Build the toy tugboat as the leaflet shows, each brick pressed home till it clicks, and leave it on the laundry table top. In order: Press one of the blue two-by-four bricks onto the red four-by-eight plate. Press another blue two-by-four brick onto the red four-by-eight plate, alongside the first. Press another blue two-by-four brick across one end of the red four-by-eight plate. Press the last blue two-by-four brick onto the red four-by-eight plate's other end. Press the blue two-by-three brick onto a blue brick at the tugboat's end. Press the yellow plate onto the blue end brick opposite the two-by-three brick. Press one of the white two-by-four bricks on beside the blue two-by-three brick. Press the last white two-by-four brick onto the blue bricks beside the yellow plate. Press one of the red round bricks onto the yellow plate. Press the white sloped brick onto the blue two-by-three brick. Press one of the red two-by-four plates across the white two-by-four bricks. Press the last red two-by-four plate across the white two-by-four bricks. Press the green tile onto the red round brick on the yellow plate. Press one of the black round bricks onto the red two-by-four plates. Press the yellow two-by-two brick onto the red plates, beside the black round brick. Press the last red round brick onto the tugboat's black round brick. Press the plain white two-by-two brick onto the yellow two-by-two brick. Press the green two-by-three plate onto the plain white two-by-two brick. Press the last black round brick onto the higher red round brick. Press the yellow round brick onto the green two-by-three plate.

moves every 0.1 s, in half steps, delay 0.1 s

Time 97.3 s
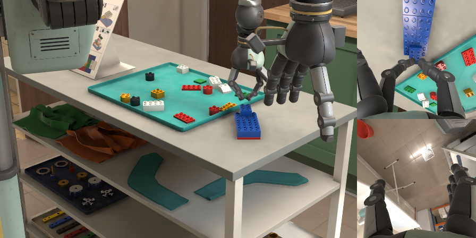C523 R545587459500600500471501596126t500425645i523574647m500574647r477574647e471498449 L546651642499600500400499502003t500511645i523397629m500490647r477399630e487551674

L489492521500522500500
L487494525500538500500
L487500525500552500500
L487502525498558500500
L489504523498560500500
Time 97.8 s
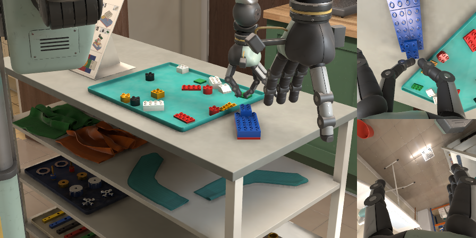C523 R545587460500600500471501596126t500425645i523574647m500574647r477574647e471498449 L544650647499600500406499535003t500511645i523398630m500490647r477399631e484548678

L489504523500558498500e494482506
L489504523500560498500e496482502
L487502523500560500500
L487502523500560500500
L489504523498558500500
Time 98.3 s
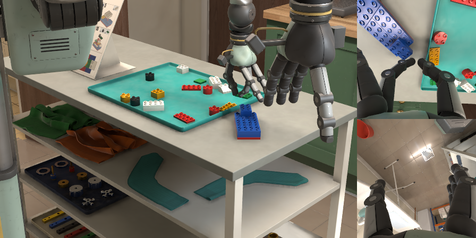C523 R545587459500600500471500596126t500425645i523574647m500574647r477574647e471498450 L541652653500600501439500579003t500511645i523398630m500490647r477399631e482544680

L489506523498560500500
L489504523500560500500
L489504521500560500500e492504510
L489504521500560500500
L487506523500558500500e491510512
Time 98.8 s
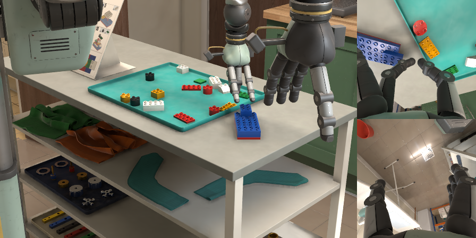C523 R545587459500600500471501596126t500425645i523574647m500574647r477574647e471498449 L539653658500600500491500600003t500511645i523398630m500490647r477399631e479543683

L489506523498560500500e491508512
L489508523498560500500e496504504
L489508523500560500500e494508506
L489510521500556500500e492512510
L489516517500540500500e496510506
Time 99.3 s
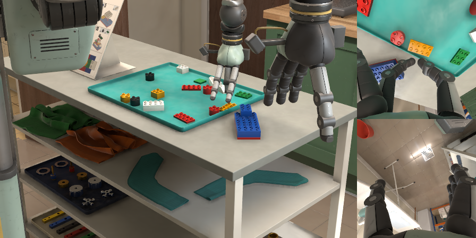C523 R545587459500600500471500596126t500425645i523574647m500574647r477574647e471498450 L537656664500600500546500589003t500511645i523398630m500490647r477399631e476545686

L493518512500522500500e500508502
L494512506e502508500
L498502502e502502500
Le506500494
hold
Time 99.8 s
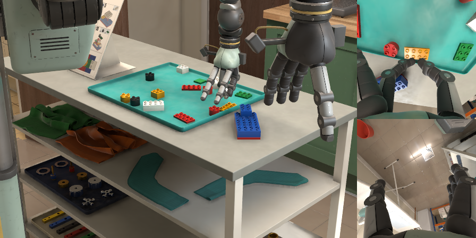C523 R545587459500600500471501596126t500425645i523574647m500574647r477574647e471498449 L536659666500600500559500581003t500511645i523398630m500490647r477399631e476546686

hold
hold
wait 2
L500498500
hold
hold
